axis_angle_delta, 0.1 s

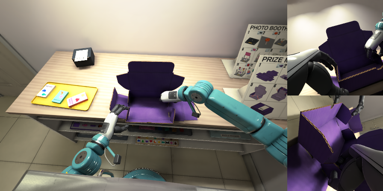R 514 -94 28, 45 -8 -89, 6 100 -6, 0, tips 17 36 107, 20 50 108, 6 45 61. L 381 106 59, 59 -45 -67, -78 -13 -61, 67, tips 15 -6 124, 21 -88 125, 4 -88 125. Base. Head 5 54. Camera 151 6 563, 58 5 -81, 8 -100 0

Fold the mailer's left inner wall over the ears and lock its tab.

right position: -0.4 -0.1 -1.2; rotation: -0.47 0.88 0.05 0.9; thumb: 0.4 2.4 -1.5; index: 0.4 -1.8 -1.6; middle: 0.0 0.0 0.1
left position: -2.9 1.7 0.5; rotation: -0.19 0.98 0.07 4.3; gripper: 6.6; thumb: 0.0 0.0 0.0; index: 0.0 0.0 0.0; middle: 0.1 0.1 0.1
base: 0.0 0.0 0.0
head: -0.1 0.0
